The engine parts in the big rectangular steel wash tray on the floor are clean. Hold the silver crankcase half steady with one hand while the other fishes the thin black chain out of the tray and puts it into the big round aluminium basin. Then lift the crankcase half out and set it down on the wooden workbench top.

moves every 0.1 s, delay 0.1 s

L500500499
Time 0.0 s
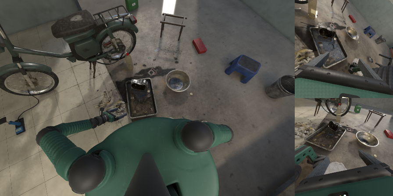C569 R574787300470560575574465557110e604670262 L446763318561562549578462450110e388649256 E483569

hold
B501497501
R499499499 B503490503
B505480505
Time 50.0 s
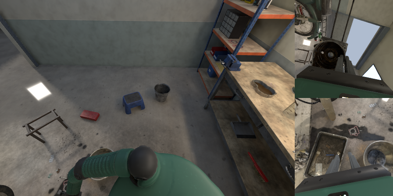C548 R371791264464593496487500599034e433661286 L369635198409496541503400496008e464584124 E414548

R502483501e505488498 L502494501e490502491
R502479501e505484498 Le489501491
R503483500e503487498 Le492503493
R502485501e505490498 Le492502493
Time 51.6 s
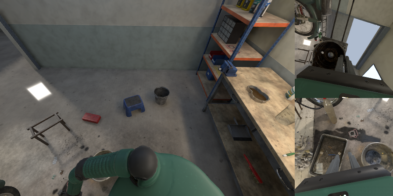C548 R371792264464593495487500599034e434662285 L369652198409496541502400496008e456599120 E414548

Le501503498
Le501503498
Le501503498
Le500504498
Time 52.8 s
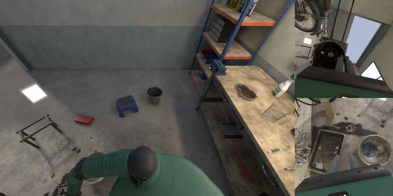C548 R372792264464593495487500599034e431661285 L370651198409497541502400496008e455599119 E414548

Le501503498 B438495485
Le501503498 B436494484
Le501504498 B435494483
Le501504498 B435495483
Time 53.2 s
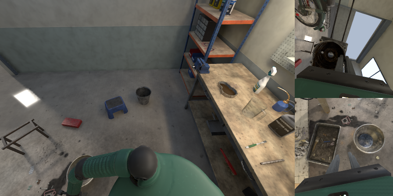C548 R371791264464593495487500599034e429661285 L369651198409496541502400496008e453599119 E414548

Le501503498 B437495484
Le501503498 B442495486
Le501503498 B447495487
Le501503498 B454496488
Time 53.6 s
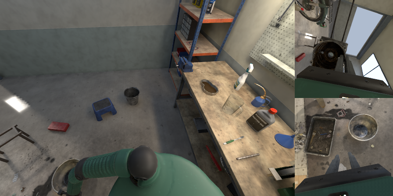C548 R370791264464593495487500599034e429661285 L369651198409496541502400496008e453599119 E414548

Le501504498 B462496490
Le501503498 B470497493
Le501503498 B480498495
Le501503498 B490499497
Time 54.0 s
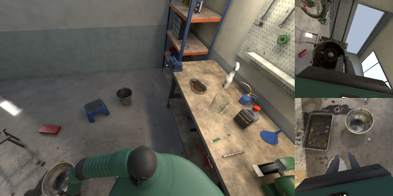C548 R370791264464593495487500599034e431661285 L369651198409496541502400496008e454599119 E414548

Le501503498 B498498495
Le501503498 B501495485
Le501504498 B502491470
Le501504498 B502486456
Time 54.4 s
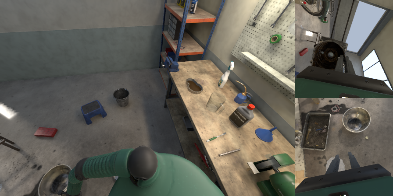C548 R371792265464593496487499599034e433661285 L369652199409497541502400496008e458599120 E414548

Le502504497 B502481445
Le502504497 B501479437
Le503504497 B501478432
Le502504497 B502478432
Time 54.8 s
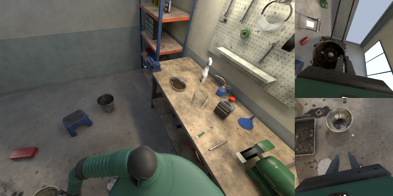C548 R372792265464593495487500599034e433661283 L369651199409497541502400496008e459599118 E414548

Le503503497 B502480435
L502495499502500502500e502503496 B501482441
Le502503497 B501485451
Le500503497 B501489464
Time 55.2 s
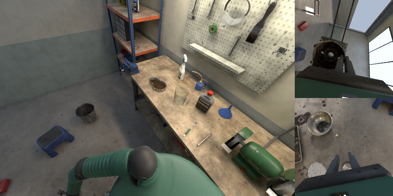C548 R371791263464593495487500599034e433661283 L369651198409496541503400497008e459599117 E414548

Le501502498 B501493478
Le501503498 B500497491
Le502503498 B499500493
Le502503498 B499501485
